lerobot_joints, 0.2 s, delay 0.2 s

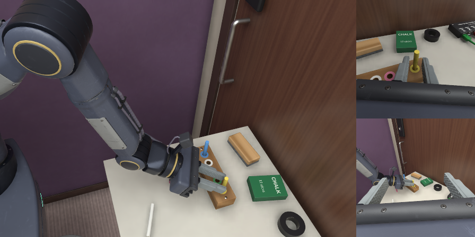R joints 51 -1 -1 115 67 86 50, 382 -319 1144, 66 74 -15, 75 -67 1, 110. L joints -42 66 -29 110 -2 -48 10, 578 -31 869, 83 -37 -42, -41 -91 0, 24. Torso joints 505. Camera 318 -329 1490, 28 62 -74, 94 -34 7
{"right_j1.pos": 51.0, "right_j2.pos": -0.5, "right_j3.pos": -1.0, "right_j4.pos": 114.8, "right_j5.pos": 66.6, "right_j6.pos": 86.0, "right_j7.pos": 50.5, "right_grip.pos": 100, "left_j1.pos": -41.8, "left_j2.pos": 65.5, "left_j3.pos": -28.7, "left_j4.pos": 109.7, "left_j5.pos": -2.5, "left_j6.pos": -47.8, "left_j7.pos": 9.6, "left_grip.pos": 22, "t1.pos": 505.5}

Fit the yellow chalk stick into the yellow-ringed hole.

{"right_j1.pos": 51.0, "right_j2.pos": -0.5, "right_j3.pos": -1.0, "right_j4.pos": 114.8, "right_j5.pos": 66.6, "right_j6.pos": 86.0, "right_j7.pos": 50.4, "right_grip.pos": 100, "left_j1.pos": -45.7, "left_j2.pos": 57.5, "left_j3.pos": -30.8, "left_j4.pos": 117.9, "left_j5.pos": -3.8, "left_j6.pos": -44.6, "left_j7.pos": 9.5, "left_grip.pos": 25, "t1.pos": 505.7}
